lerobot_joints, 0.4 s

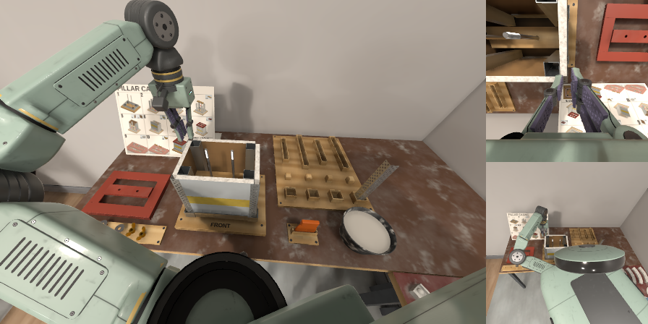R joints -58 110 65 102 65 109 149, 660 20 233, 0 0 -100, 37 93 0, 14. Torso joints 611. Base. Head -17 47. Camera 232 -24 528, 65 -20 -73, -30 -95 0
{"j1.pos": -58.1, "j2.pos": 109.5, "j3.pos": 65.3, "j4.pos": 102.1, "j5.pos": 64.5, "j6.pos": 108.5, "j7.pos": 149.3, "grip.pos": 12, "t1.pos": 611.1, "forward.pos": 0.0, "left.pos": 0.0, "turn_left.pos": 0.0, "pan.pos": -17.3, "tilt.pos": 46.9}

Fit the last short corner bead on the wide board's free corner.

{"j1.pos": -54.5, "j2.pos": 112.3, "j3.pos": 63.5, "j4.pos": 104.3, "j5.pos": 60.5, "j6.pos": 108.0, "j7.pos": 141.9, "grip.pos": 15, "t1.pos": 611.1, "forward.pos": -0.1, "left.pos": 0.2, "turn_left.pos": 0.0, "pan.pos": -17.3, "tilt.pos": 46.9}
